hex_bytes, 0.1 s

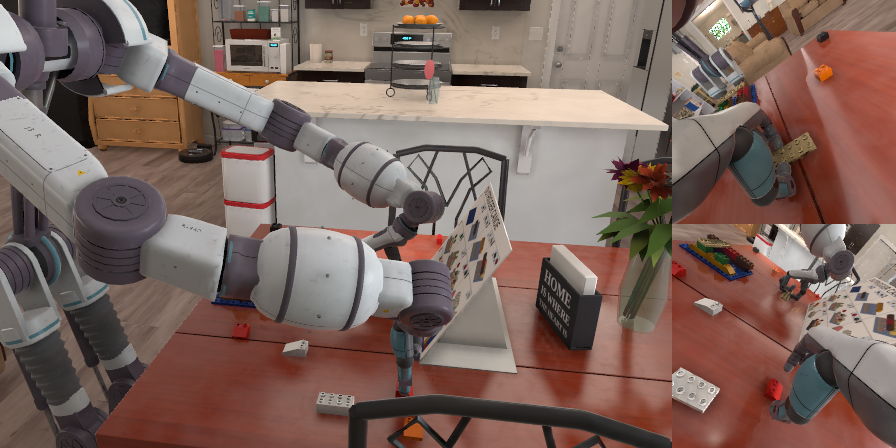R 132 626 864, 0 100 -1, 15 1 99, 36, tips 21 19 153, 21 97 154, 8 54 93. L 105 679 1325, 0 100 0, 99 0 -16, 12, tips 25 -35 133, 26 -82 134, 9 -54 87. Base. Camera 1452, 0 36 93, 100 -1 0

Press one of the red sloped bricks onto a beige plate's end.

800800800800800800B1E8008008008008008008008008007F27E97CC800800800FFF80080080080080E7FD800800800800800800
